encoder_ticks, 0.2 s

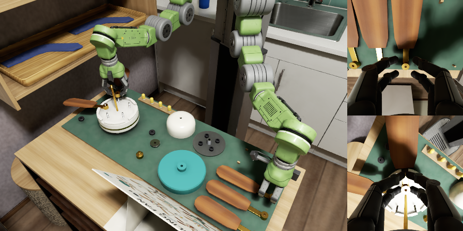R joints -19 3 72 37 102 162 -20, 518 -69 133, -6 -10 -99, -81 59 -1, 0, tips 19 -7 146, 18 9 147, -18 17 146, -18 -15 146. L joints 57 -1 65 40 132 131 93, 337 593 56, 0 0 -100, -95 -31 0, 29, tips 19 23 146, 18 -22 146, -18 -22 147, -18 22 146. Torso joints 731. Base. Camera 812 760 786, -41 -59 -69, -81 59 -3
1835,2087,2862,2475,3213,3893,1819,0,19,-7,146,18,9,147,-18,17,146,-18,-15,146,2698,2038,2790,2501,3553,3539,3109,29,19,23,146,18,-22,146,-18,-22,147,-18,22,146,731,0,0,2048

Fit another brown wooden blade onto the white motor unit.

1845,2101,2837,2474,3230,3894,1820,0,19,4,141,18,-8,138,-18,4,141,-18,0,140,2697,2039,2790,2501,3553,3539,3109,29,19,23,146,18,-23,147,-18,-22,146,-18,22,146,731,0,0,2048
